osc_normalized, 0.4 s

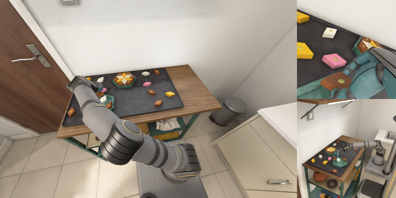R 497 369 60, 12 23 -97, 89 -46 0, 18, tips 13 16 104, 13 57 105, 6 37 56. Base. Camera 15 145 528, 62 -12 -77, -19 -98 0

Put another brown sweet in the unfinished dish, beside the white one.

[0.007, -0.002, -0.046, 0.000, 0.000, 0.000, 0.93, 0.000, 0.000, 0.000, 0.000, 0.000, 0.000, 0.000, 0.000, 0.000, 0.000, 0.000, 0.000]
